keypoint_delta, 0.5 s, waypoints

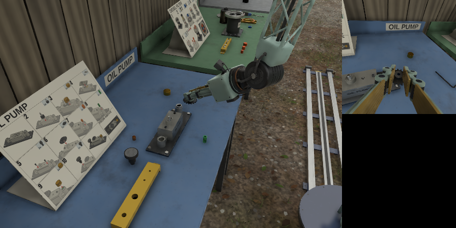R 79 584 906, -57 59 57, 70 -1 71, 22. Camera 700, 0 60 80, 100 1 0

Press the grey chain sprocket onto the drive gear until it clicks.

R443480423483497468454498458
